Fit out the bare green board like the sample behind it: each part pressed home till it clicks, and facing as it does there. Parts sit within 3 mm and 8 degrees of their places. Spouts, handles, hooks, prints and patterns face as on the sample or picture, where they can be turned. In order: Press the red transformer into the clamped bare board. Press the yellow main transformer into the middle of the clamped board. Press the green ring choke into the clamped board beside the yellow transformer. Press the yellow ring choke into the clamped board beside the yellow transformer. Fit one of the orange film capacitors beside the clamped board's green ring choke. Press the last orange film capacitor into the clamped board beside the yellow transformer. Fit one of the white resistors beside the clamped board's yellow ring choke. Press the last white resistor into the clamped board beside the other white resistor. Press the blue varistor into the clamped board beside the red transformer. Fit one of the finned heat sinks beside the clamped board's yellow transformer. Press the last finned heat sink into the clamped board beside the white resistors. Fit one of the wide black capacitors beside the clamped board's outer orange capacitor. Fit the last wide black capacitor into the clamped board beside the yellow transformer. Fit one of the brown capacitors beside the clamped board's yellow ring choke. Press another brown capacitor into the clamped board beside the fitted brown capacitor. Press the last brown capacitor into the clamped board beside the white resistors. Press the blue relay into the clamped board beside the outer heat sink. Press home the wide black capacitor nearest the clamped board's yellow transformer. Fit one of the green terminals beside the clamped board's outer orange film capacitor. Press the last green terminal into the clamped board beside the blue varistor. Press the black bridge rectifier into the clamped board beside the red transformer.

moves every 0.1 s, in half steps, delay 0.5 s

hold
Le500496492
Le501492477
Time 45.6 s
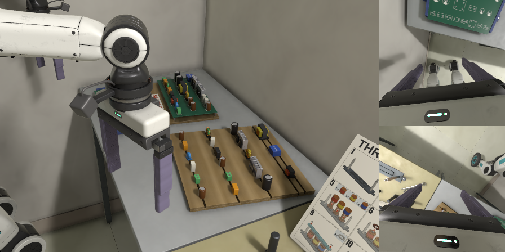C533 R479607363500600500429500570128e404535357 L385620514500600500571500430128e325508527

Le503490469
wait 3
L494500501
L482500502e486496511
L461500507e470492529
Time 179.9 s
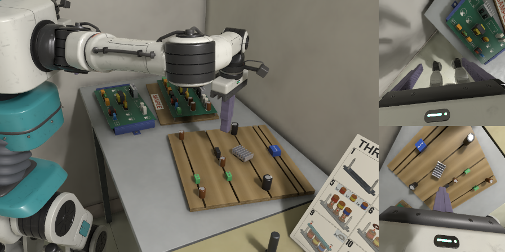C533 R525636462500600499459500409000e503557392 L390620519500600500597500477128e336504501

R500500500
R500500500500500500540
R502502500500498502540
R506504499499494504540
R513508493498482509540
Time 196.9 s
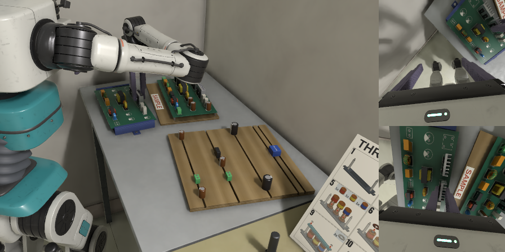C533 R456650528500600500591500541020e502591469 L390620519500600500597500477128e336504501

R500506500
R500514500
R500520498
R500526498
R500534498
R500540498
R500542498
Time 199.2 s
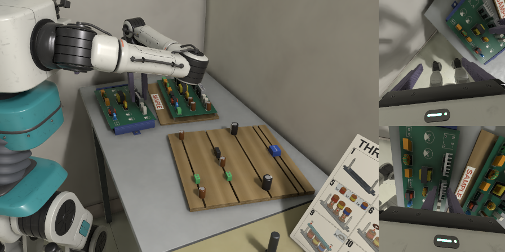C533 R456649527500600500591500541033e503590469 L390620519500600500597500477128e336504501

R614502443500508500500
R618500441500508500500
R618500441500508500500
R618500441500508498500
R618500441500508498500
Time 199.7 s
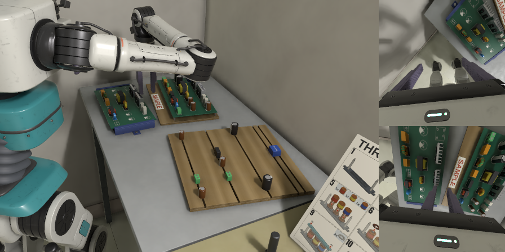C533 R470640521500600500592500538042e511584454 L390620519500600500597500477128e336504501

R618500441500508500500
R618500441500508500500
R616500443498508498500
R605502448500508498500
R588506455500506500500
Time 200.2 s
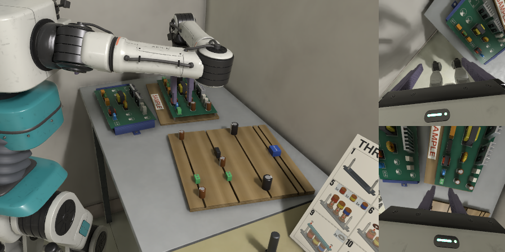C533 R500640506500600500595500532042e515575432 L390620519500600500597500477128e336504501

R564512467500504498500
R539518481
R519518492
R505516497
R500512500
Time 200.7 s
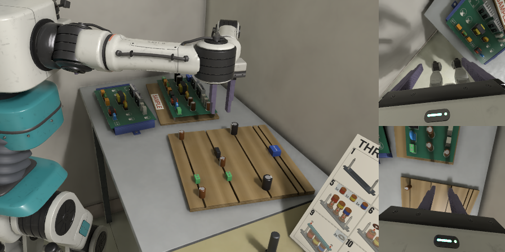C533 R533641489500600500597500524042e514566416 L390620519500600500597500477128e336504501

hold
hold
hold
R500512502
R500524502
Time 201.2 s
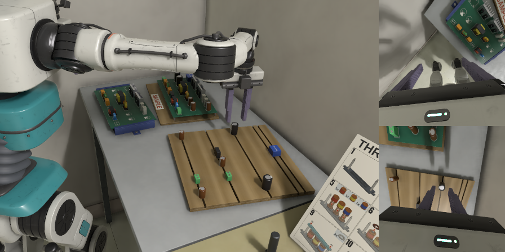C533 R541645485500600500597500523042e514565416 L390620519500600500597500477128e336504501

R498532502
R500534502500502500500
R500528502
R500520500500500500460
R500510500500500500460
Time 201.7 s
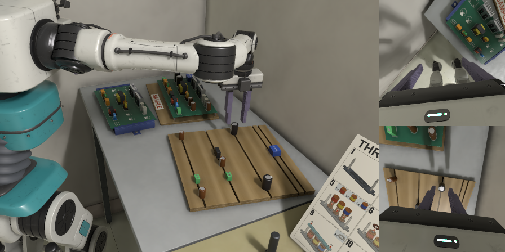C533 R541648486500600500597500523042e514566417 L390620519500600500597500477128e336504501

R500502500500500500460
hold
R500498500500500500470
hold
R500498500
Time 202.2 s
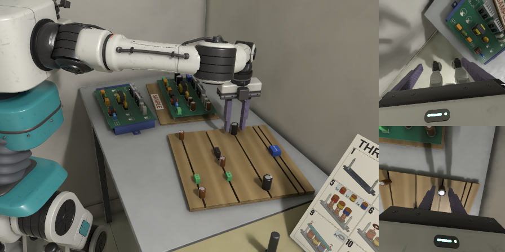C533 R541654486500600500598500522042e514568418 L390620519500600500597500477128e336504501

R498488500
R495472503
R482444512
R464426522500498500500
R437432539500496500500
R413452552500494502500
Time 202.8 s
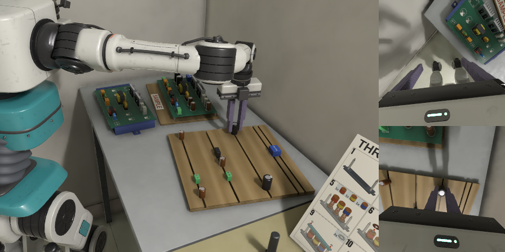C533 R541653486500600500598500522023e514567418 L390620519500600500597501477128e336504501

R399474562498494502500
R392490565498494500500
R390498568500494500500e504536571
R390502568e499530578
R390500568500496502500
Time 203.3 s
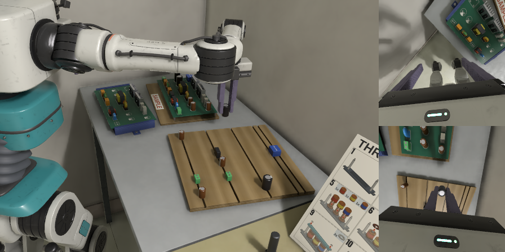C533 R527637494500600500597499525023e514568420 L390620519500600500597501477128e336504501

R390500568500494502500
R390500568500492502500
R390502568500494500500
R390500568502494500500
R390500568502494500500
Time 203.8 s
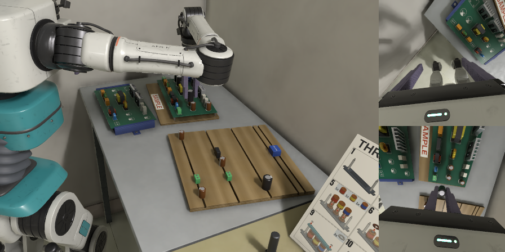C533 R497636512500600500596500529023e515577440 L390620519499600500597501477128e336504501

R390500568500494502500e446502598
R390500566500494502500e442486595
R392500567502494500500
R394504565502494500500
R403514559502496502500
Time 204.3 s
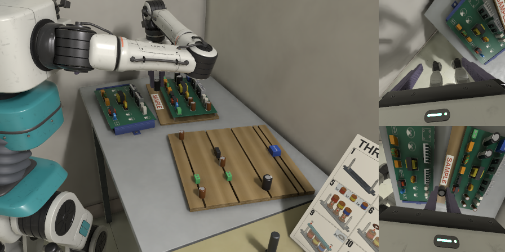C533 R467636531500600500594500535023e505585468 L390620519499600500597501477128e336504501

R417526552502496502500
R442536536
R464542522502498502500
R484538512
R495530503
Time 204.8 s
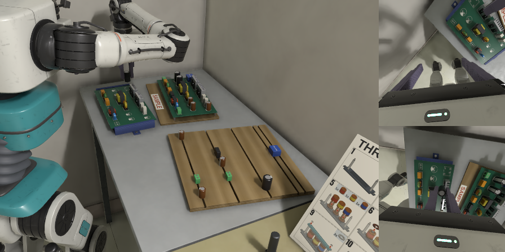C533 R438637548500600499592500540023e485584492 L390620519499600500597501477128e336504501

R498518500
R500508500
hold
hold
hold
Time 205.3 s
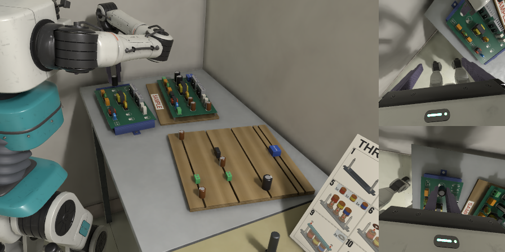C533 R429647554500600500591500541023e477588497 L390620519500600500597501477128e336504501

R502506500
R502512500
R500514500
R500512500
R500508500
R500504500
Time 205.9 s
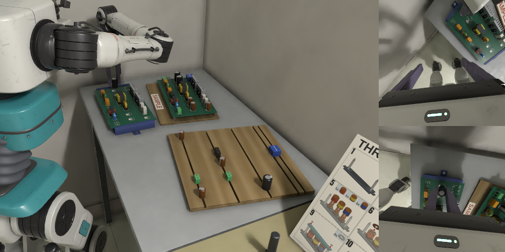C533 R429648554500600500591500541023e477589496 L390620519500600500597500477128e336504501

hold
hold
R500508498
R500516498
R500524498
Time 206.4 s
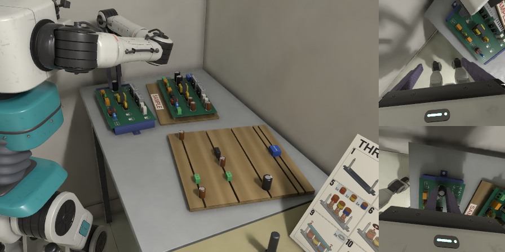C533 R429651554500600500591500541023e477590496 L390620519500600500597500477128e336504501

R502532498
R501538496
R501546496
hold
hold
hold
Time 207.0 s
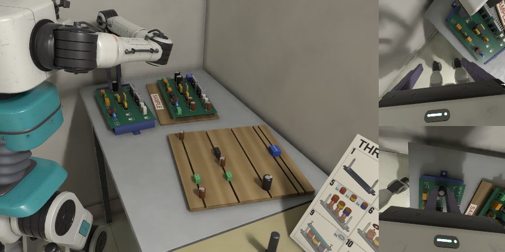C533 R429651554500600501591500541023e477590496 L390620519500600500597500477128e336504501

hold
R501526496
R502508498496500499513
R500504498
hold
hold
